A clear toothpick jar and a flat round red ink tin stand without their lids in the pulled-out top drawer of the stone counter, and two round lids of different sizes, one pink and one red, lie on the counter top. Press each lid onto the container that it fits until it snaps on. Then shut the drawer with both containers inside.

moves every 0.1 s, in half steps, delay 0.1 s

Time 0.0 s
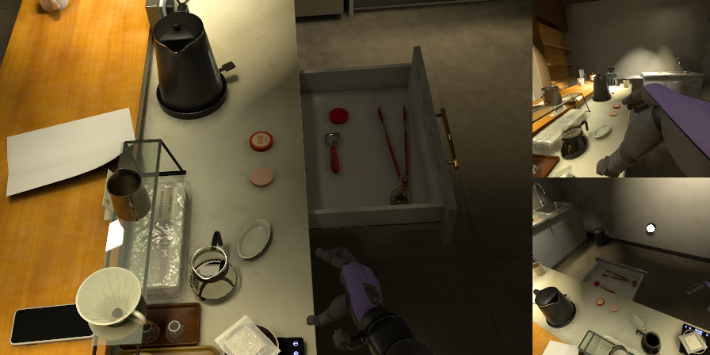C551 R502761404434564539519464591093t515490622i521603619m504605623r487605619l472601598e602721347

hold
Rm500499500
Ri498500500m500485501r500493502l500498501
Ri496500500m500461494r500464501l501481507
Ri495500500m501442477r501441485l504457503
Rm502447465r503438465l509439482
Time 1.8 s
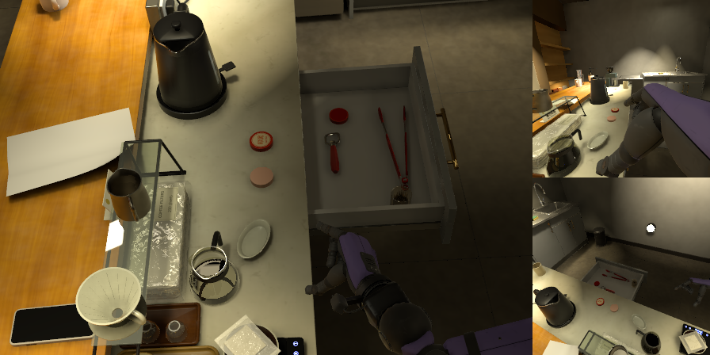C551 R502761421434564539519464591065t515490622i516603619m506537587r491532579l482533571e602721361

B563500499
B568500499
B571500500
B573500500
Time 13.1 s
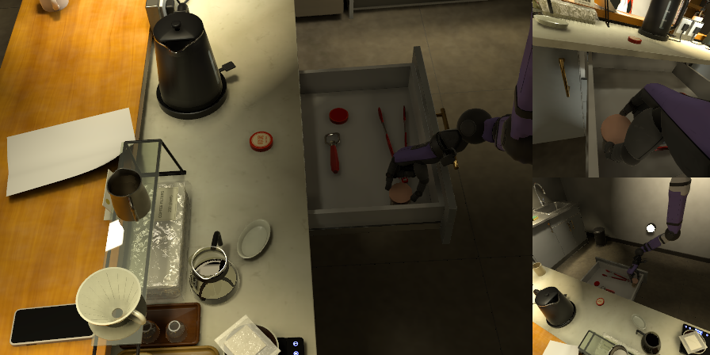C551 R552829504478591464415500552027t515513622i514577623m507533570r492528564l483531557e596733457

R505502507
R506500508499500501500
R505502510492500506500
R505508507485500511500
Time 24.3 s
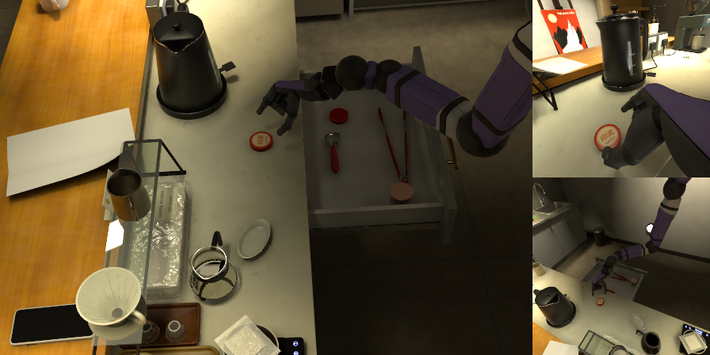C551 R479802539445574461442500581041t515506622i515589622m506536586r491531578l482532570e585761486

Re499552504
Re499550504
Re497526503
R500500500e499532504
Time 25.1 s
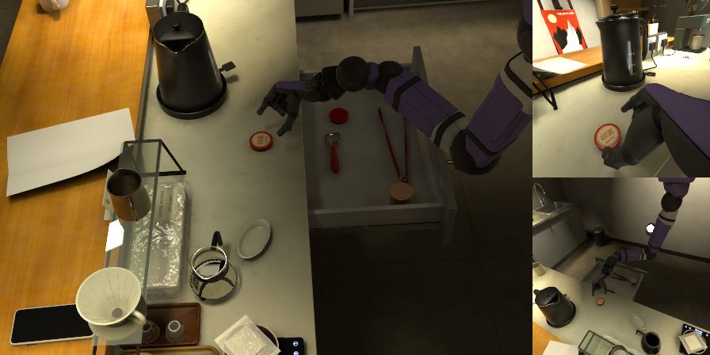C551 R480802539445573461442500582041t515506622i515589622m506536586r491531578l482532570e585777487

Re496522507
Re497518506
hold
R500502500e497510503
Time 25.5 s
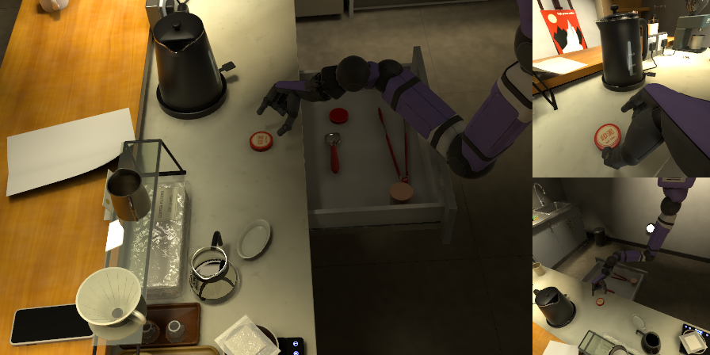C551 R479802539445573461442500581041t515506622i515589622m506536586r491531578l482532570e584782489

hold
R500502500
hold
hold
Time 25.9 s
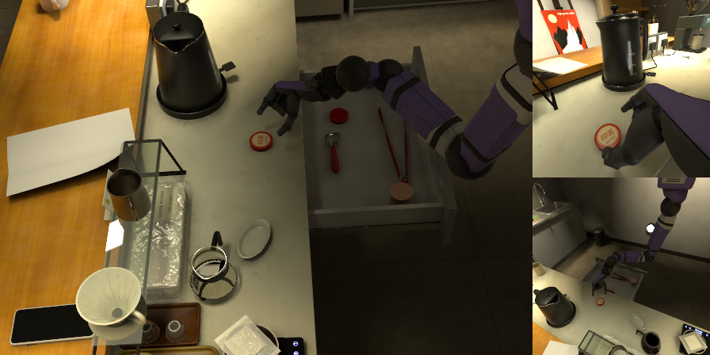C551 R479802539445573461442500581041t515506622i515589622m506536586r491531578l482532570e583783489

R490510493501500499500t500497500i500502500
R480520487503500497500t500496499i500504499
R474532481503500494500
R478540485503502494500t500498500
R485540489503502497500
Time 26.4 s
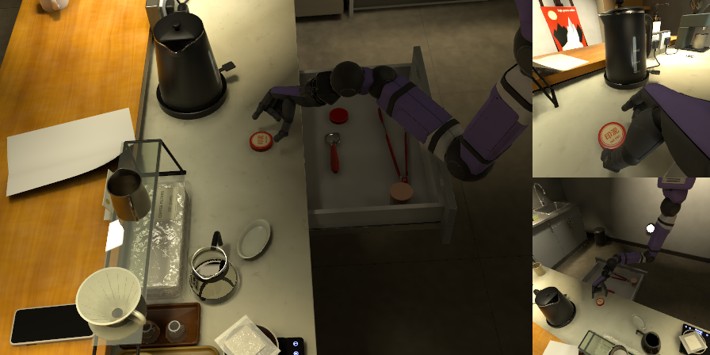C551 R476805537446575461442500581046t515503622i515592622m506536586r491531578l482532570e583783488

R491536492
R497528497501500499500
R497518500
R499510501
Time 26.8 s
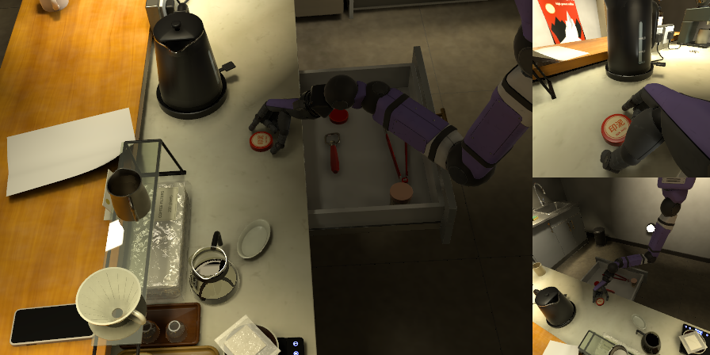C551 R474813536448577463442500582048t515502622i515593622m506536586r491531578l482532570e583783486

hold
hold
Rt498501500
Rt498505500i500496501
Rt498513500i500488502
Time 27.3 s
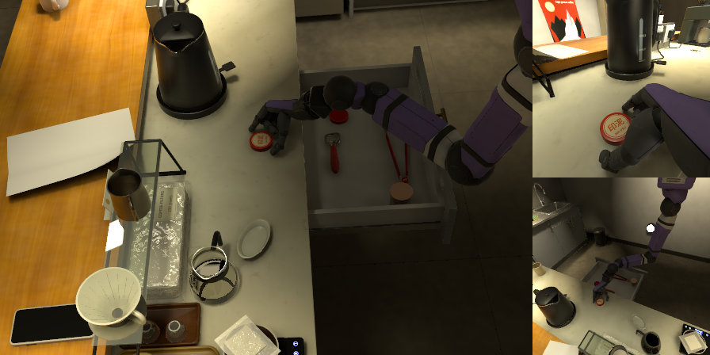C551 R474814536448577463442500581049t517501622i515593622m506536586r491531578l482532570e583783486

hold
R500502500i500488501
Rt497508500i499490500
Rt497507500
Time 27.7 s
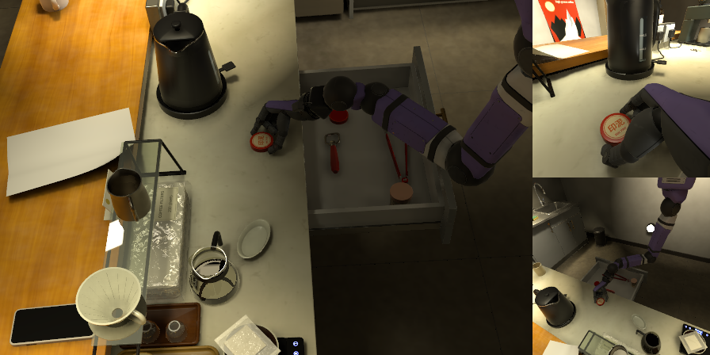C551 R474814536448577462442501581035t518509622i515581623m506536586r491531578l482532570e583783486

Rt497499500i500504500
Rt497502499i501501500m500499498r500499497l501500499
Rt497505499i501497500m500498496r500499496l501499496
Rt498509499i501491500l502499496
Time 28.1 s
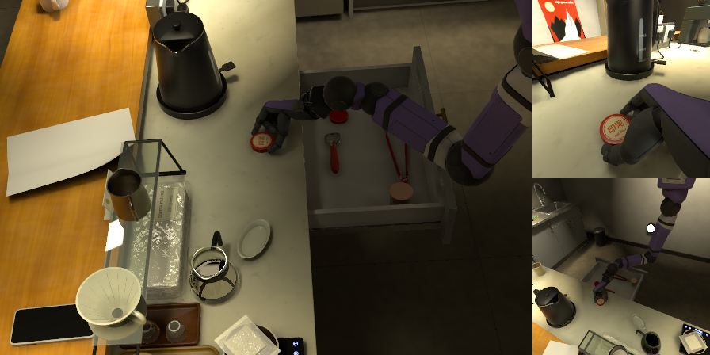C551 R474814536448577463442500582033t518510622i515580623m506536586r491531578l482532569e583783486

Ri501491499m500498496r500499496l502499496
Rt497509499i500491499m500498496r500499496l502500496
Rm500499496r500499496l501499496
Rm501499496r500499496l501499496
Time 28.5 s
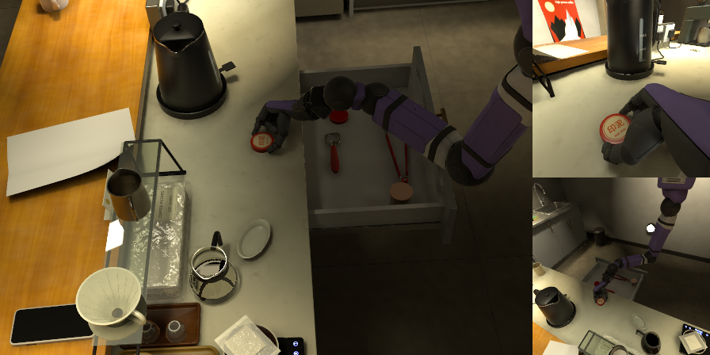C551 R474814536448577463442500582030t518511622i516578623m506534581r492530574l484531564e583783486

Rm501499496r500499496l500499496
Rm500499496r500499496
Rm500499496r500499496
Rm500499496r500499496l500501499
R500500500
R500494500m500500497r500500496l500501499
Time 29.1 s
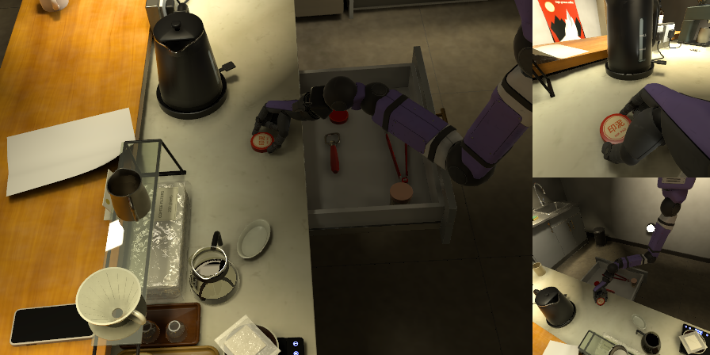C551 R474814536448577463442500582029t518511622i515578623m507532573r492528567l483530558e583783486

R503488503
R515484514
R528484528
R547480549t501508499m500501499r500501498
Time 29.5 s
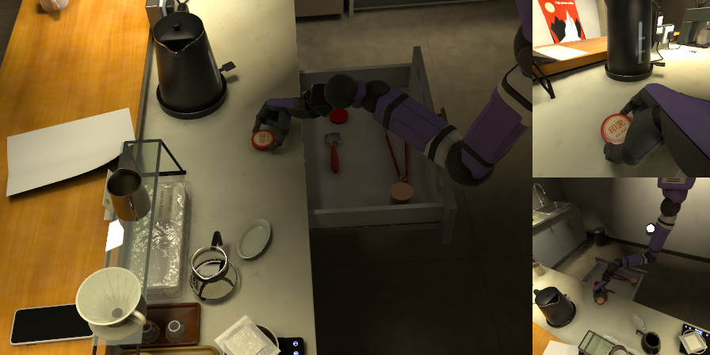C551 R475812536448577463442500582028t515512622i515578623m507532571r492528565l483531557e583783486

R561476567
R571480579
R576486586
R576494589500500500500
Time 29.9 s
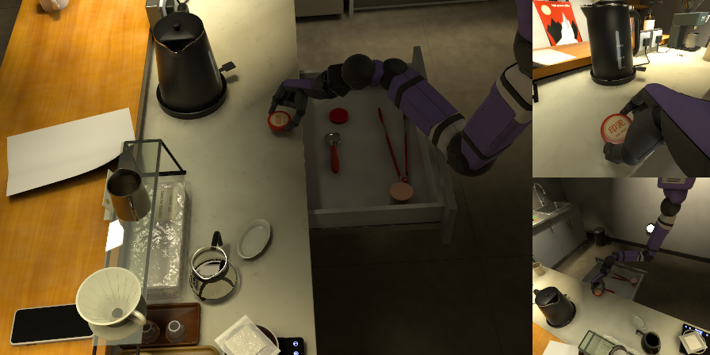C551 R486807549447577463442500582029t516512622i515578623m507533570r492529565l483531557e584782492

R573500592
R571508592
R569514593
R569524593
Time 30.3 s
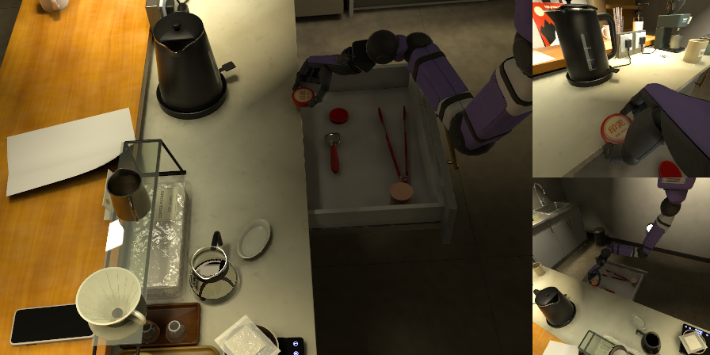C551 R501807567447576463442500582029t516512622i515578623m507533570r492529564l483531557e587779504

R566530591t502508499
R563536591
R561540591
R555542583
